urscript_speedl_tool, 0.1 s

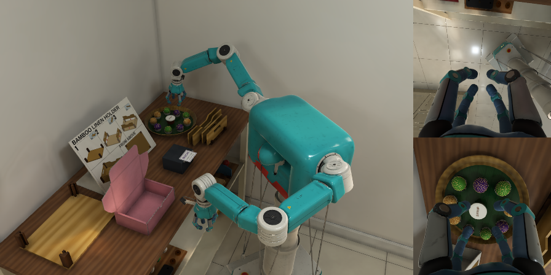R -191 1124 1849, -11 99 13, 44 16 -88, 55, tips 0 -34 123, 34 0 123, 0 34 123, -34 0 123. L -23 1162 985, 0 100 0, -43 0 90, 26, tips 0 20 123, 19 0 123, 0 -19 123, -19 0 123. Base. Camera 1261, -1 60 80, 100 2 0

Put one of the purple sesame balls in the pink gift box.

speedl(in_tool([0.017, -0.087, 0.126, 0.00, 0.04, 0.07]), a=5) # right
rq_move(143) # right
set_thumb([0.000, 0.000, 0.000]) # right
set_index([0.000, 0.000, 0.000]) # right
set_middle([0.000, 0.000, 0.000]) # right
set_ring([0.000, 0.000, 0.000]) # right
speedl(in_tool([0.000, 0.000, 0.000, 0.00, 0.00, 0.00]), a=5) # left
rq_move(202) # left
set_thumb([0.000, 0.000, 0.000]) # left
set_index([0.000, 0.000, 0.000]) # left
set_middle([0.000, 0.000, 0.000]) # left
set_ring([0.000, 0.000, 0.000]) # left
set_base([0.000, 0.000, 0.00])
